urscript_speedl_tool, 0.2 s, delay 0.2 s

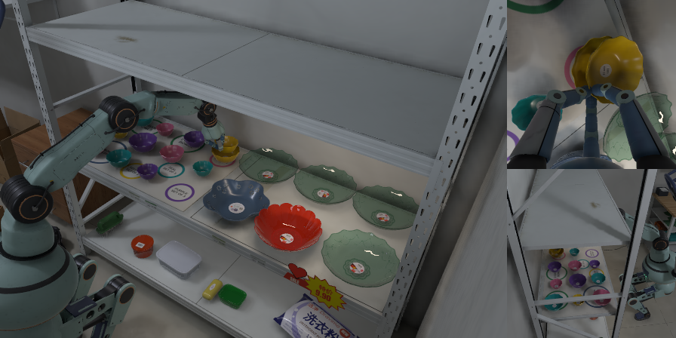R -109 980 1541, 20 93 29, 98 -17 -12, 0, tips 0 -7 145, 8 4 146, -6 3 146. Base. Camera 1070, 2 58 82, 100 -4 0

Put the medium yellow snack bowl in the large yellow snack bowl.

speedl(in_tool([-0.011, -0.006, 0.034, 0.00, -0.07, -0.01]), a=5)
rq_move(252)
set_thumb([0.000, -0.039, 0.014])
set_index([0.064, 0.038, 0.033])
set_middle([-0.056, 0.020, 0.023])
set_base([0.000, 0.000, 0.00])
